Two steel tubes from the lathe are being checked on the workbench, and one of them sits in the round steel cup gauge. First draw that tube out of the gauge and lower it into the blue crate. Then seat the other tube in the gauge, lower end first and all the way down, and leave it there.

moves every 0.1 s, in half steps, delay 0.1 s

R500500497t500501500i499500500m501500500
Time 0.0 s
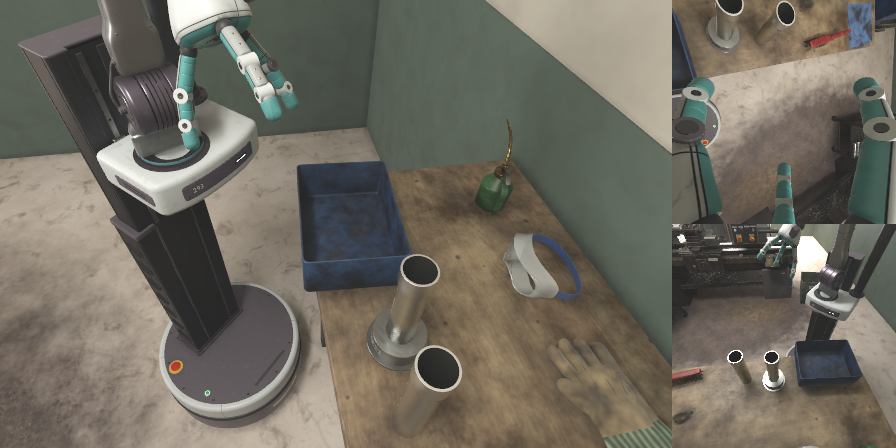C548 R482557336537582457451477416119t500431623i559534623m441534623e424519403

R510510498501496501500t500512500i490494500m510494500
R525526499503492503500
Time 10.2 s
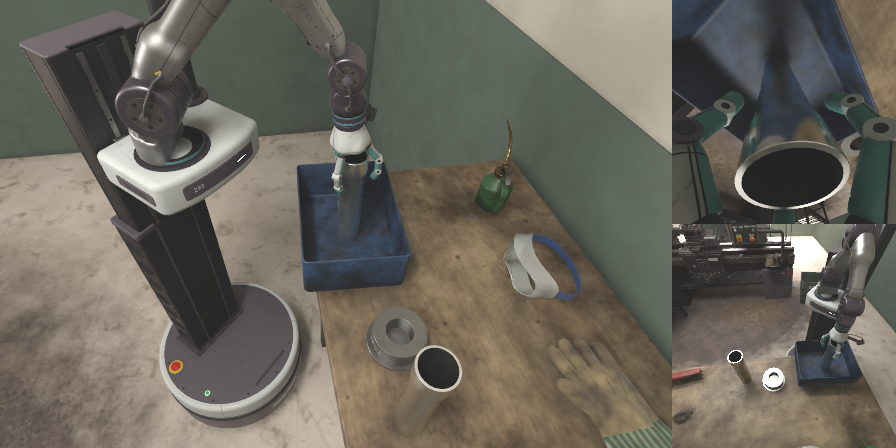C548 R512634403509600500550495414076t500455623i539523623m461522623e468534403

R496422499501500490500
R496408496501500487500
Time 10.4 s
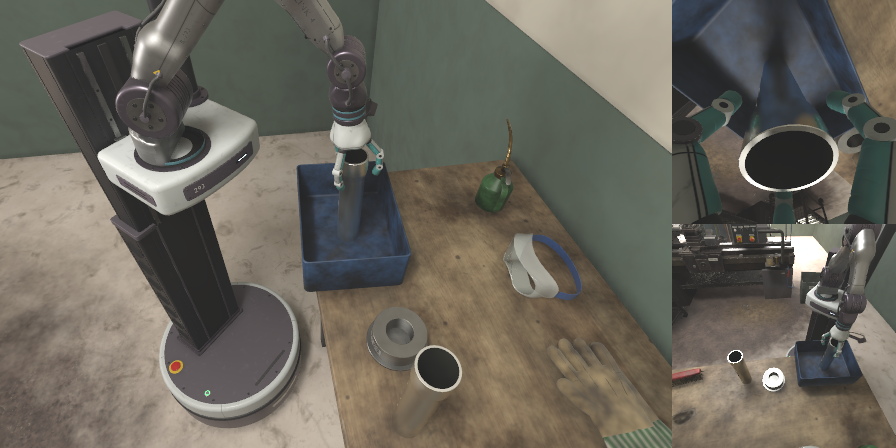C548 R512629403511599500550494414081t500453623i541524623m459524623e465532403

R499406477500506483500
R506420453499514480500
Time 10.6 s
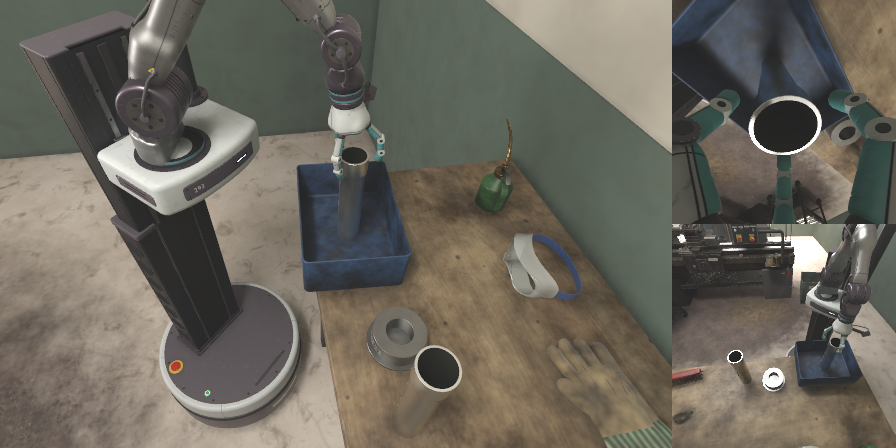C548 R512620403515599500550492414084t500452623i542524623m458524623e458528403

R512450423499522477500
R517480403498528476500
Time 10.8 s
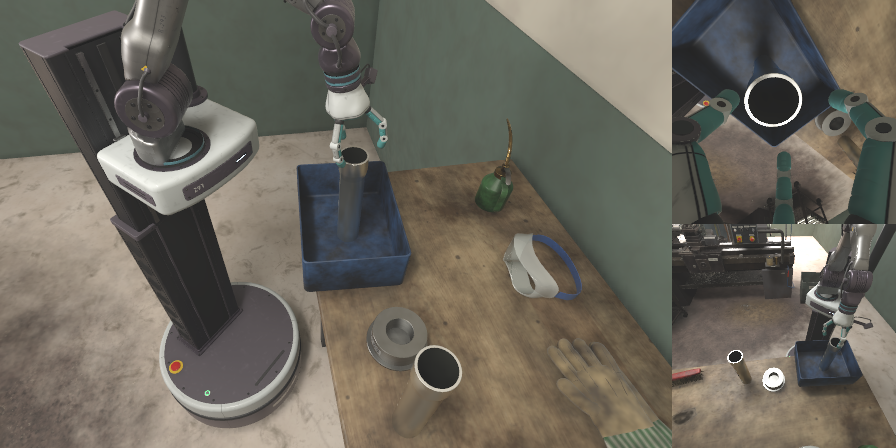C548 R513612400522598499545489411084t500451623i542524623m458524623e452525402

R519498389495532476500
R519502381495532476500
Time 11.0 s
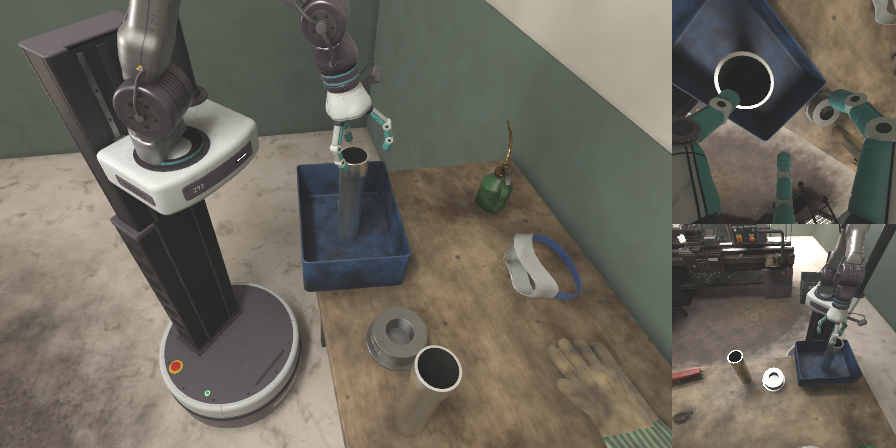C548 R514609393528596497538486409084t500451623i542524623m458524623e450524399

R518502376492530476500
R518502374492530476500
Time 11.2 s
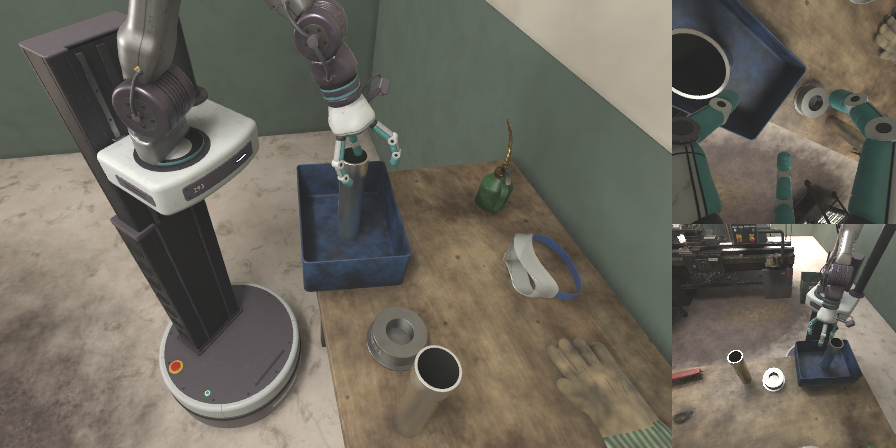C548 R518609380536593491524481405084t500451623i542524623m458524623e450525396

R519502372491528478500
R519504372491526480500
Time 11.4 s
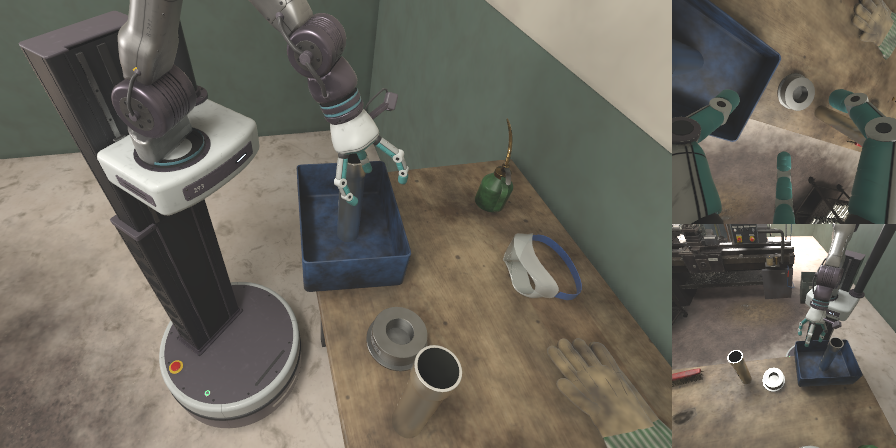C548 R520609372541590486515478404084t500451623i542524623m458524623e451526393

R519504372490524485500
R518506374493524487500
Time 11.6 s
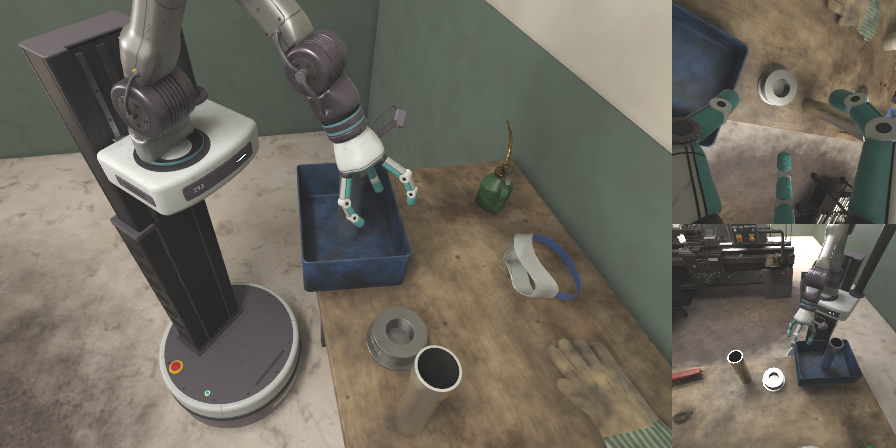C548 R523609357546586478502474403084t500451623i542524623m458524623e454527389

R518506374493522490500
R519506375496520493500
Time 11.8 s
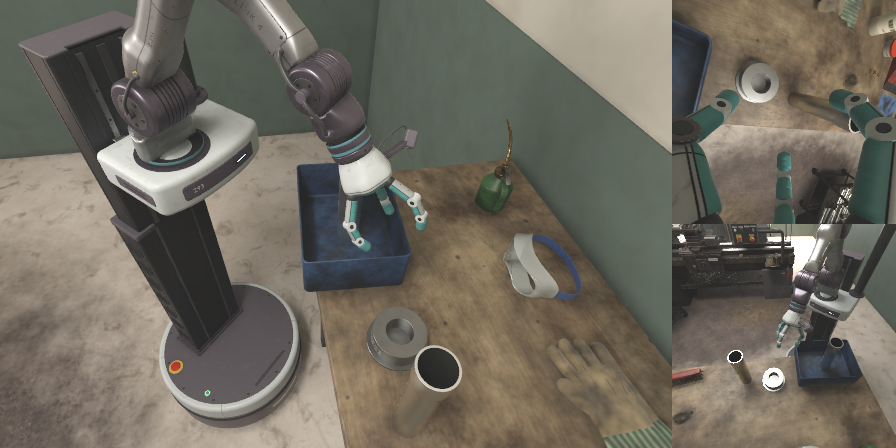C548 R525610345548583472493472404084t500451623i542524623m458524623e457530384

R519508375496518496500
R518508376496518496500
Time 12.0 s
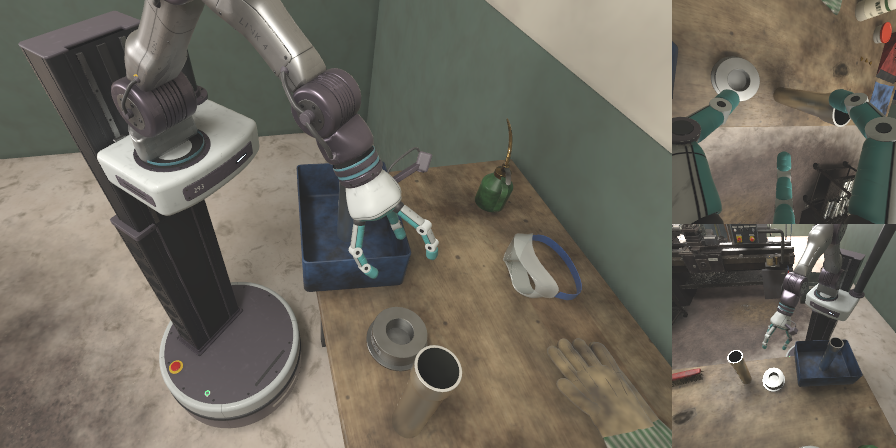C548 R527610336548582469487471405084t500451623i542524623m458524623e460534378

R516508381497516497500
R517508389497514497500
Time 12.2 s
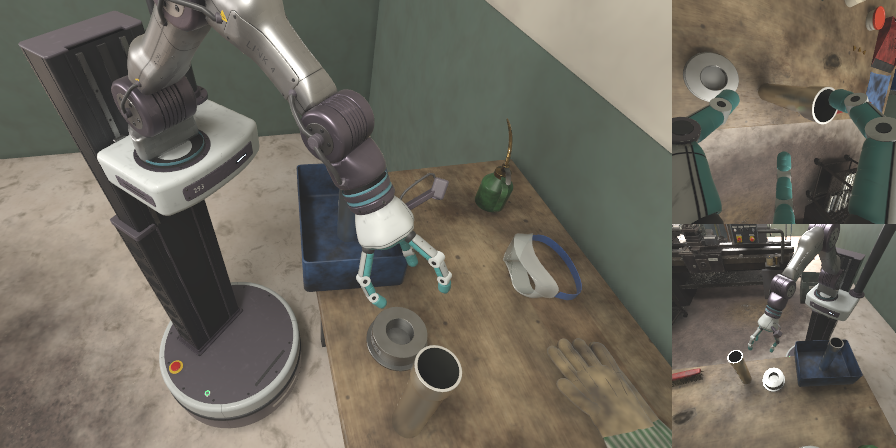C548 R531611321546581464479470407084t500451623i542524623m458524623e463539372

R512506412497510497500
R507504438497508497500
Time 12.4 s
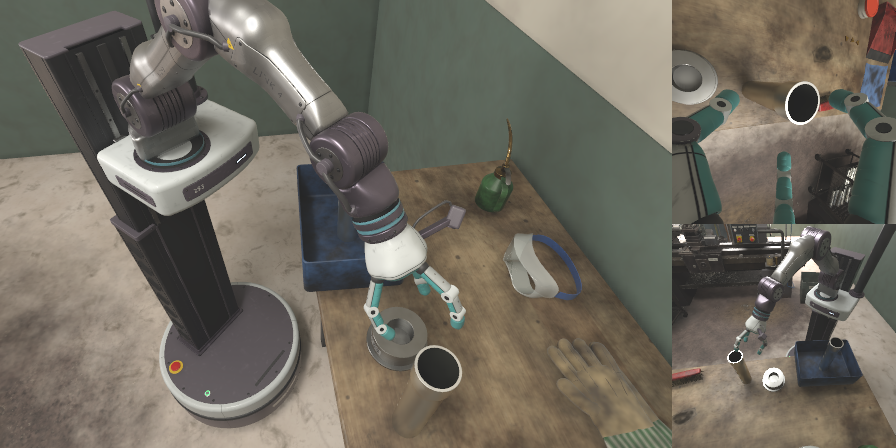C548 R533611310545581461474470408084t500451623i542524623m458524623e466545366

R502502466
hold
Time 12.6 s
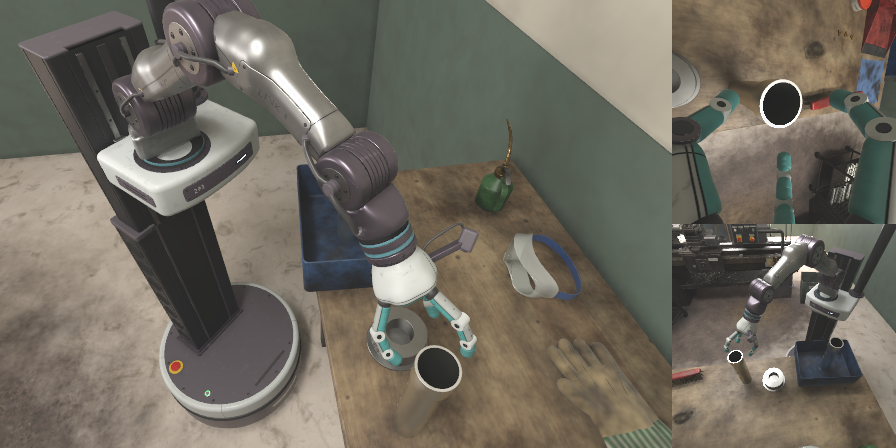C548 R534612303544580460472470409084t500451623i542524623m458524623e468550363

hold
hold
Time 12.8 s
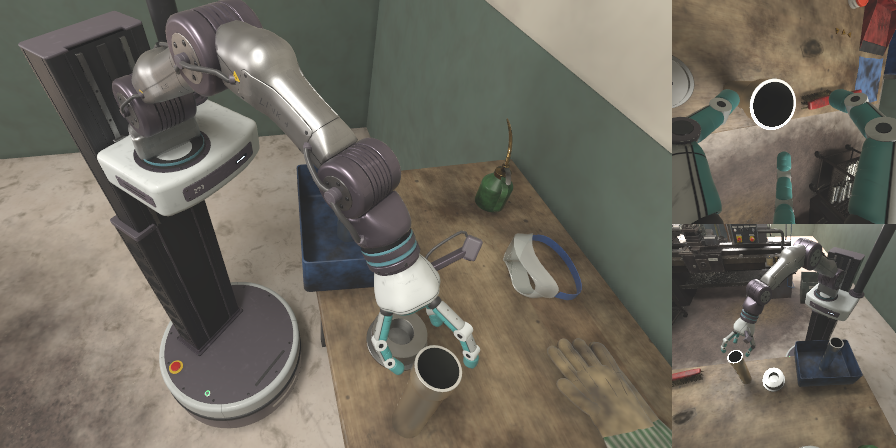C548 R534612301544580459471470409084t500451623i542524623m458524623e468551362

R503514494
R510532490
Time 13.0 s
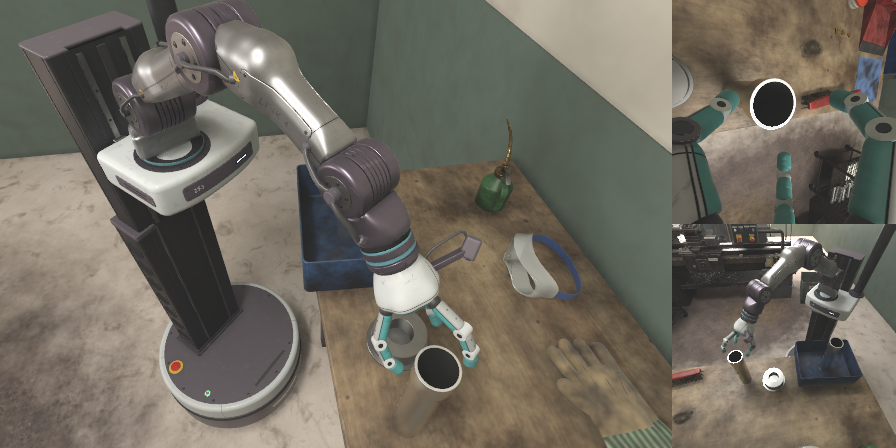C548 R534612301544580459471469409084t500451623i542524623m458524623e468551362

R514550485
R515558484
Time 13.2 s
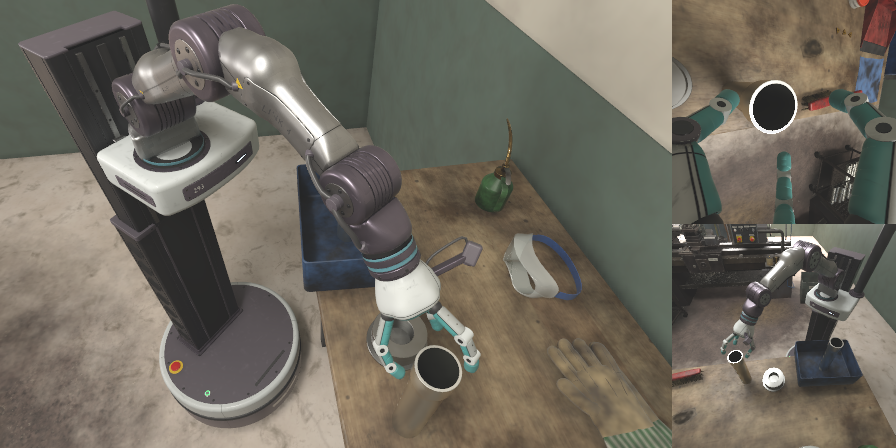C548 R535615300544580459471469409084t500451623i542524623m458524623e469553361

R511556488
R505550491t500508500i494497500m505497500
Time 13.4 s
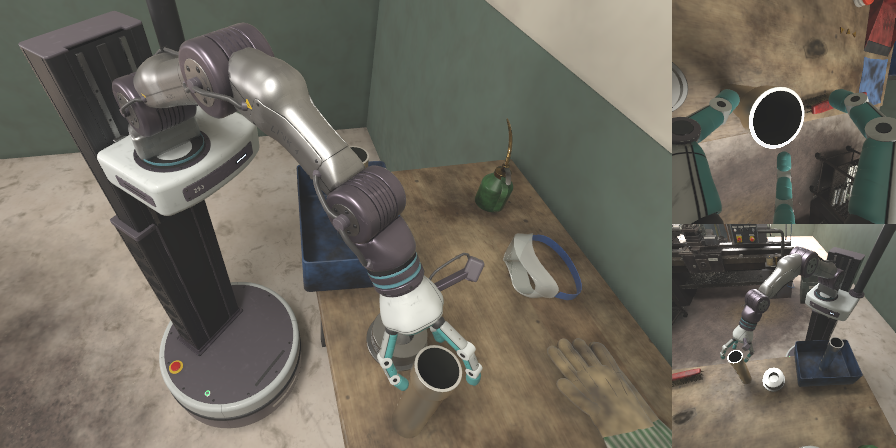C548 R537619299544580459471470409084t500451623i542524623m458524623e471558359

R500542497t500503500i498499500m501499500
R499532499t500510499i488493499m511493499
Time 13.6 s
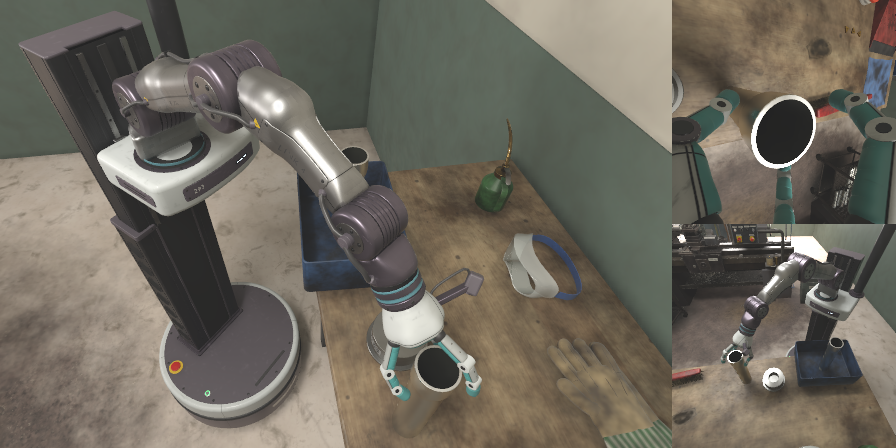C548 R538625298544580459471470409084t500452623i542524623m458524623e472561358

R497518500t500501500i496498500m504498500
R497506500t500506500i495497500m504498500
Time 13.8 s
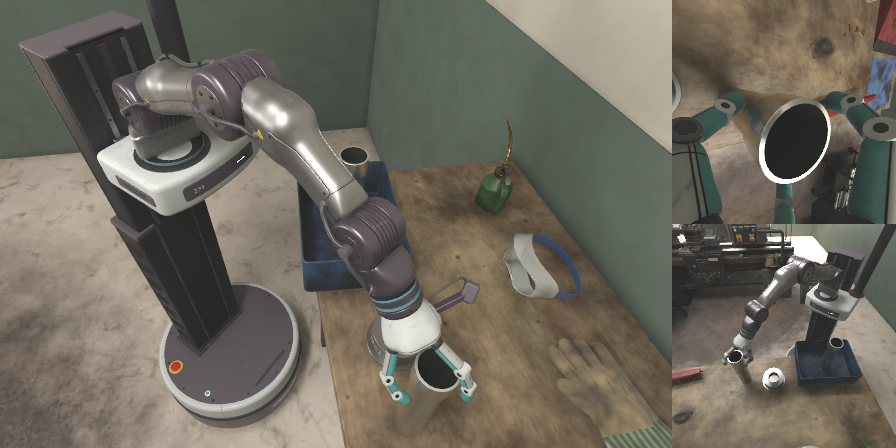C548 R538630298544580459471469409074t500457623i538522623m462522623e473563357

Ri496497500m505497500
Rt500514498i483490496m518490496
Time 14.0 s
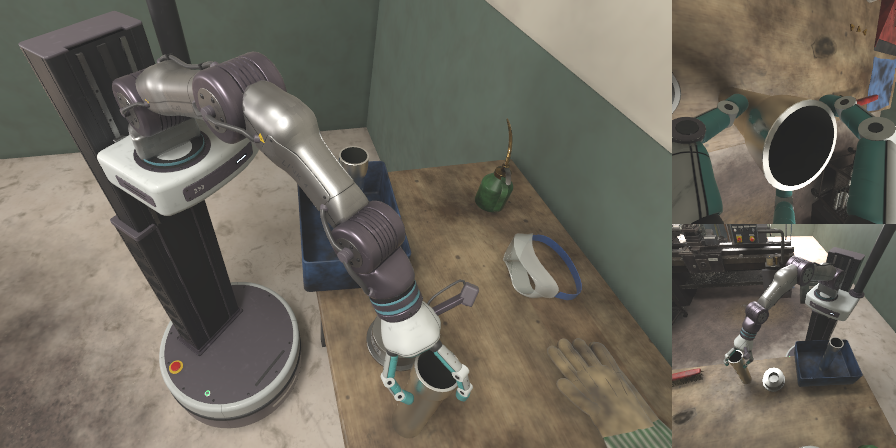C548 R538631298544580459471469409067t500459623i534520623m465520623e473564357

Rt500504500i496498500m504498500
Rt500499500i501501501m500500501
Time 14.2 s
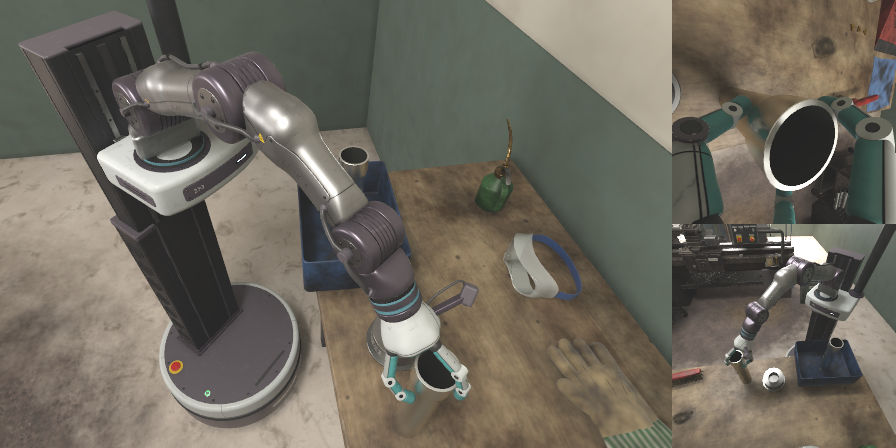C548 R538631298544580459471469409062t500462623i532518623m467519623e473564357

Rt500513498i486492497m514492497
Rt500525492i471483487m529483487
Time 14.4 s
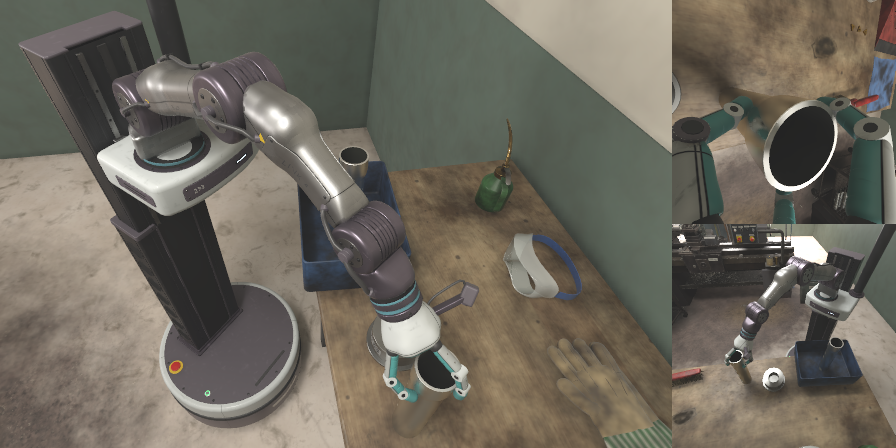C548 R538631298544580459471470409058t500463623i531518623m471517623e473564357

Rt500533487i462478478m536479478
Ri465480479
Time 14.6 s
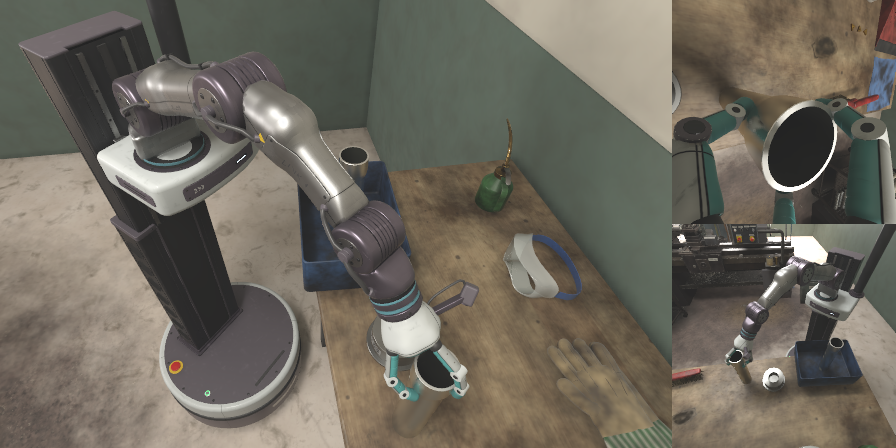C548 R538631298544580459471470409053t500465623i528516622m472516623e473564357

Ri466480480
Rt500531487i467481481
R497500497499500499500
